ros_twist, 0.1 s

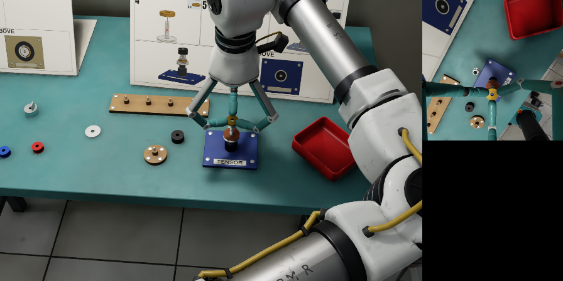R 525 -391 941, 0 0 -100, -99 12 0, 16, tips 0 -14 166, 13 8 167, -13 7 167. Base. Camera -38 -342 1622, 62 -1 -78, -4 -100 -1

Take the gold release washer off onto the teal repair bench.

twist: {linear: {x: 0.063, y: -0.062, z: 0.042}, angular: {x: -0.02, y: 0.04, z: -0.50}}
gripper: {position: 0.001}
thumb: {thumb_x: 0.000, thumb_y: 0.000, thumb_z: 0.000}
index: {index_x: 0.000, index_y: 0.000, index_z: 0.000}
middle: {middle_x: 0.000, middle_y: 0.000, middle_z: 0.000}
cmd_vel: {linear: {x: 0.000, y: 0.000}, angular: {z: 0.00}}
